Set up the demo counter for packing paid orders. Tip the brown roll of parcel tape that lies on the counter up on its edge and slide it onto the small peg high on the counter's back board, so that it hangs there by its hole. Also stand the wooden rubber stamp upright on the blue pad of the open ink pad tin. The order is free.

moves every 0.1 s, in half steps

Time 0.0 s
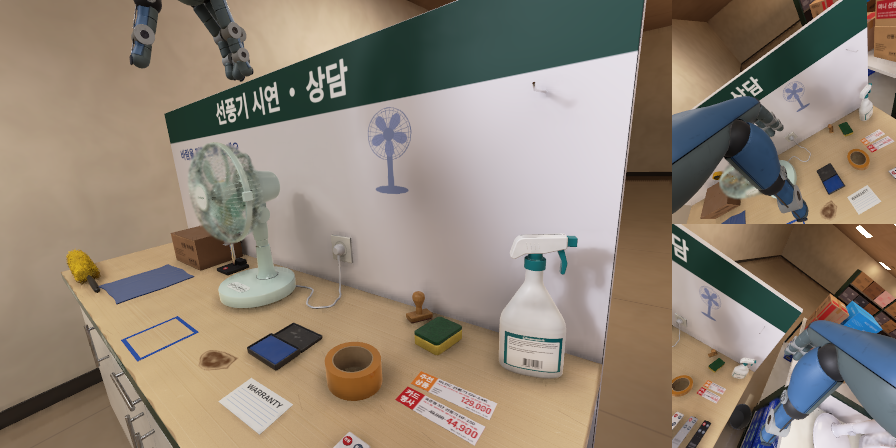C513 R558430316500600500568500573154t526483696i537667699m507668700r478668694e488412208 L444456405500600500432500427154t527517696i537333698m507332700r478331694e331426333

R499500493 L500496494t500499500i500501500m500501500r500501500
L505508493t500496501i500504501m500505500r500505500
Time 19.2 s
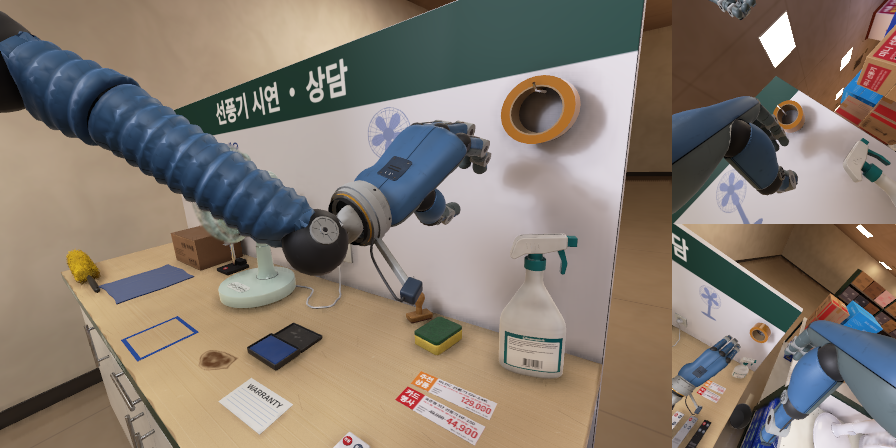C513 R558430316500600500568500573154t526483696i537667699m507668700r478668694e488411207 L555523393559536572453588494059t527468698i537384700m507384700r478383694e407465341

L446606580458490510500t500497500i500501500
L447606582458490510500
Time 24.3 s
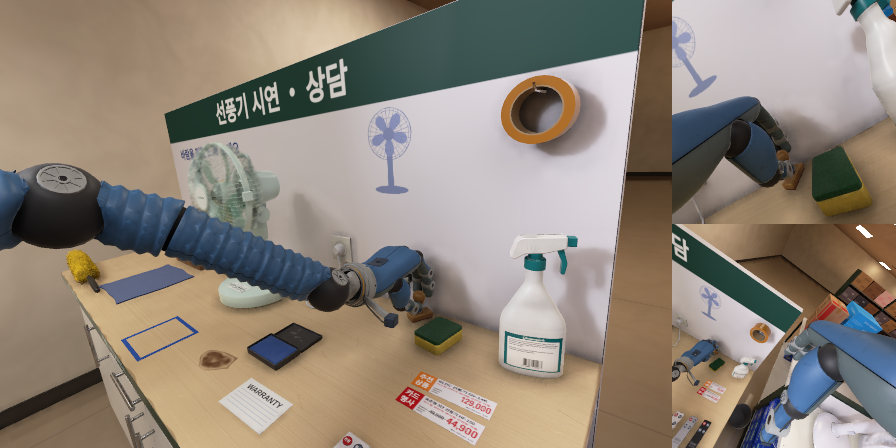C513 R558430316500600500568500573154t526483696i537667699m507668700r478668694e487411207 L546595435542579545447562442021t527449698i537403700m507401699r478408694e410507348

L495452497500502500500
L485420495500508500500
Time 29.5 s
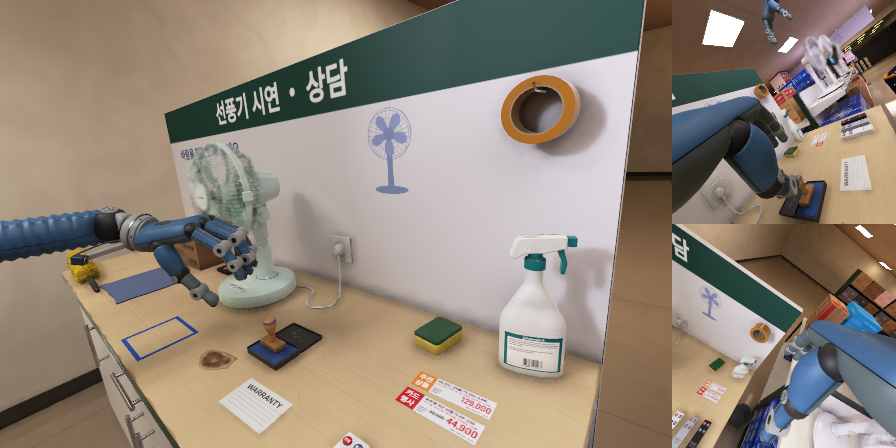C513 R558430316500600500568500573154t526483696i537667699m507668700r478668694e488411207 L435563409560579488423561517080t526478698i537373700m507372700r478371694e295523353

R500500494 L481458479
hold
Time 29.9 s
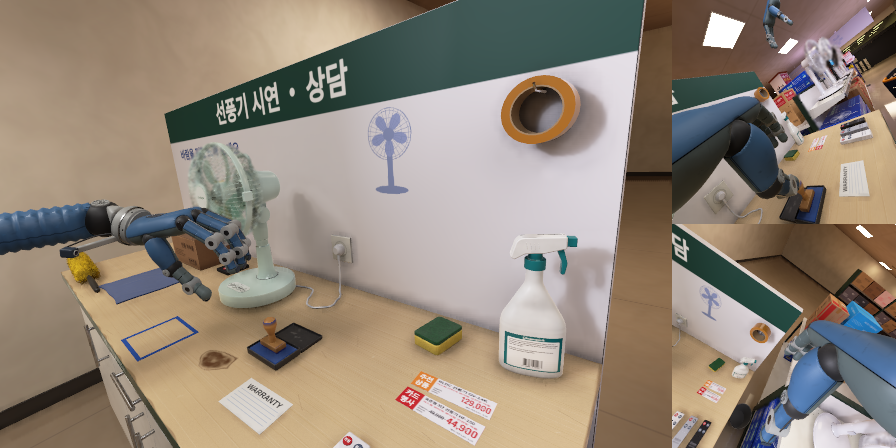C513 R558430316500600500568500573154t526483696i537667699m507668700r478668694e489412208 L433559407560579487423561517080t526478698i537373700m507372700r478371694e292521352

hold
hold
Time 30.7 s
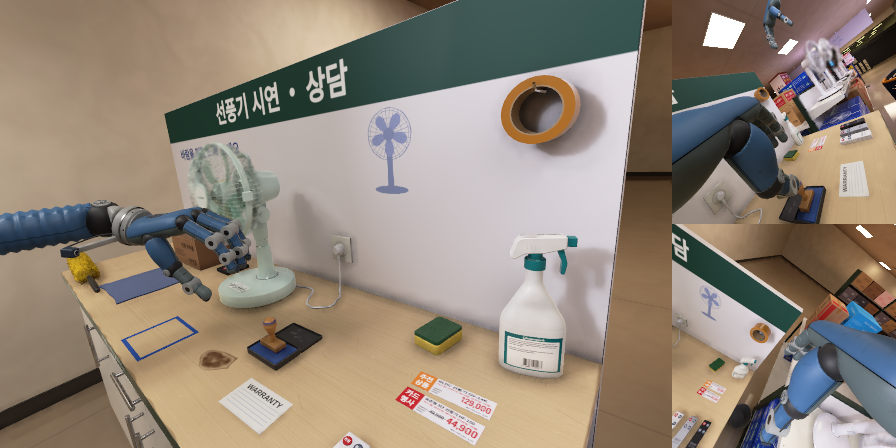C513 R558430316500600500568500573154t526483696i537667699m507668700r478668694e488411207 L433559407560579487423561517080t526478698i537373700m507372700r478371694e293521352

hold
hold
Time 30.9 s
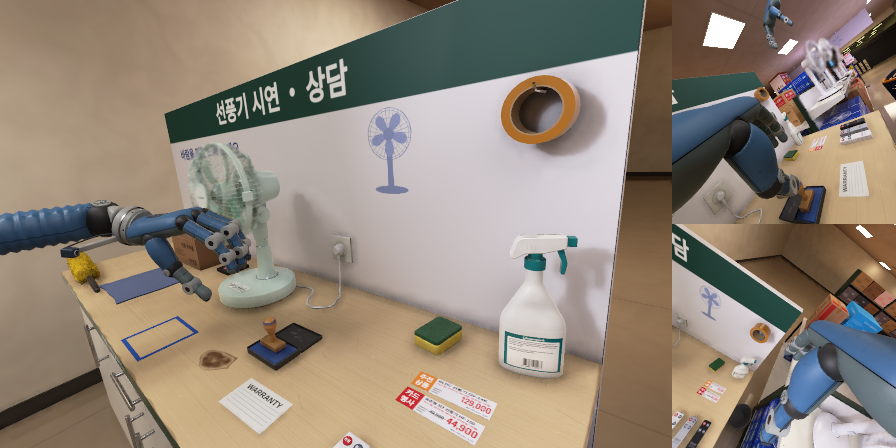C513 R558430316500600500568500573154t526483696i537667699m507668700r478668694e488411207 L433559407560579487423561517080t526478698i537373700m507372700r478371694e293521352

done
